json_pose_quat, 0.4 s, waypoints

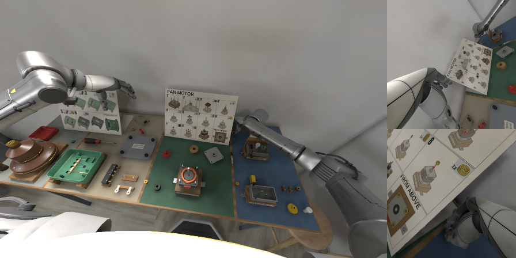R 718 -183 18, -9 6 -99, 91 40 -6, 6, tips 16 38 134, 26 58 135, 7 62 135, -11 44 66. L 541 385 338, 26 8 -96, -71 69 -14, 104, tips 9 10 133, 25 -112 135, 7 -113 135, -11 -113 131. Base. Head 7 49. Camera 133 11 681, 65 8 -75, 13 -99 0
{"right": {"position": [0.718, -0.183, 0.018], "rotation": [0.053, -0.546, -0.836, 0.000], "gripper": 0.006, "thumb": [0.016, 0.038, 0.134], "index": [0.026, 0.058, 0.135], "middle": [0.007, 0.062, 0.135], "ring": [-0.011, 0.044, 0.066]}, "left": {"position": [0.541, 0.385, 0.338], "rotation": [0.138, -0.395, 0.908, -0.016], "gripper": 0.104, "thumb": [0.009, 0.010, 0.133], "index": [0.025, -0.112, 0.135], "middle": [0.007, -0.113, 0.135], "ring": [-0.011, -0.113, 0.131]}, "base": [0.000, 0.000, 0.000], "head": [0.129, 0.850]}

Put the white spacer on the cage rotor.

{"right": {"position": [0.718, -0.198, 0.053], "gripper": 0.000, "thumb": [0.017, 0.047, 0.131], "index": [0.024, 0.054, 0.134], "middle": [0.007, 0.057, 0.133], "ring": [-0.011, 0.045, 0.062]}, "left": {"rotation": [0.139, -0.395, 0.908, -0.017]}}
